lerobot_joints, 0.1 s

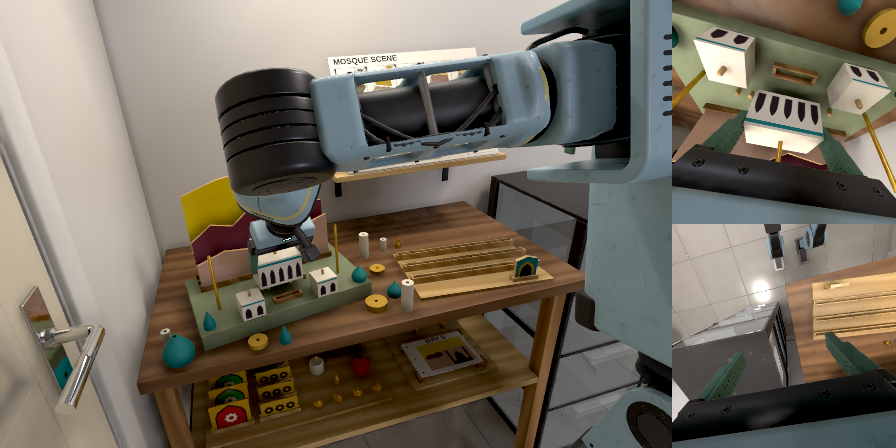R joints 100 38 -82 125 -86 97 -93, 341 -132 279, 0 0 -100, 0 100 0, 110. L joints 85 92 -104 105 -119 37 -140, 398 564 108, 48 10 -87, -18 98 1, 93. Torso joints 505. Base. Camera -337 633 513, 88 -23 -41, -28 -96 -5
{"right_j1.pos": 100.1, "right_j2.pos": 38.2, "right_j3.pos": -82.0, "right_j4.pos": 125.0, "right_j5.pos": -85.8, "right_j6.pos": 96.6, "right_j7.pos": -92.9, "right_grip.pos": 100, "left_j1.pos": 85.5, "left_j2.pos": 92.1, "left_j3.pos": -103.9, "left_j4.pos": 105.5, "left_j5.pos": -119.4, "left_j6.pos": 37.1, "left_j7.pos": -139.9, "left_grip.pos": 85, "t1.pos": 505.4, "forward.pos": 0.0, "left.pos": 0.0, "turn_left.pos": 0.0}

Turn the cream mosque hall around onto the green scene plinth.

{"right_j1.pos": 100.1, "right_j2.pos": 38.3, "right_j3.pos": -82.0, "right_j4.pos": 125.1, "right_j5.pos": -85.9, "right_j6.pos": 96.6, "right_j7.pos": -92.9, "right_grip.pos": 100, "left_j1.pos": 85.2, "left_j2.pos": 91.7, "left_j3.pos": -104.1, "left_j4.pos": 105.3, "left_j5.pos": -120.1, "left_j6.pos": 36.6, "left_j7.pos": -139.2, "left_grip.pos": 76, "t1.pos": 505.5, "forward.pos": 0.0, "left.pos": 0.1, "turn_left.pos": 0.0}
